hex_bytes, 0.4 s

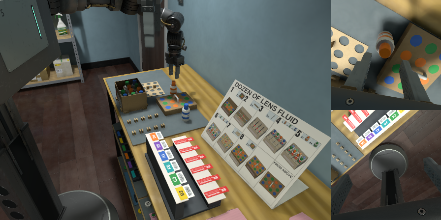R -27 168 554, 0 100 0, -9 0 -100, 110. L 51 586 1175, 0 100 -1, 59 -1 -81, 44. Base. Camera 730, 0 58 82, 100 -1 0

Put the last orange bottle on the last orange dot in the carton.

80080080080080080000080C80582D80080080099F800800800
